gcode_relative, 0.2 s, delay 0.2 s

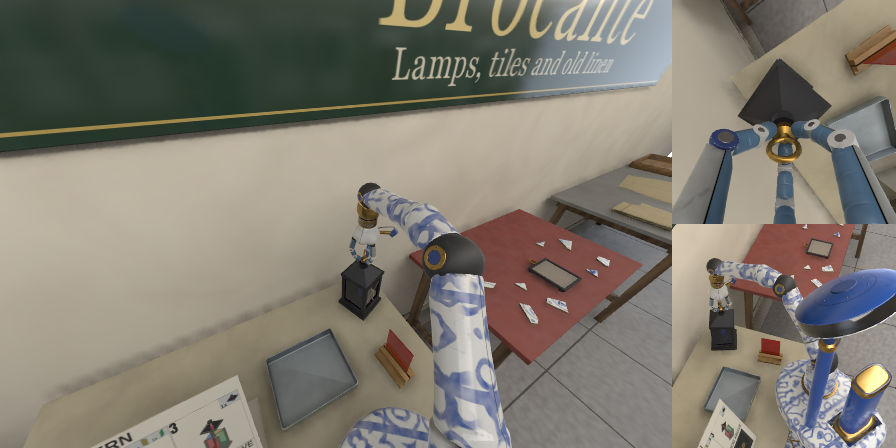R 620 157 258, 0 0 -100, -91 41 0, 20, tips 0 -18 146, 16 9 146, -14 10 146. Base. Camera 27 165 826, 80 13 -58, 16 -99 0

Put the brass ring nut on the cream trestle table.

G91 G1 X0.0 Y0.0 Z0.0 A0.0 B0.0 C0.0 S4.9
M100 (thumb) 1.0 -2.0 1.2
M100 (index) 3.0 2.4 1.6
M100 (middle) -3.3 1.9 2.5
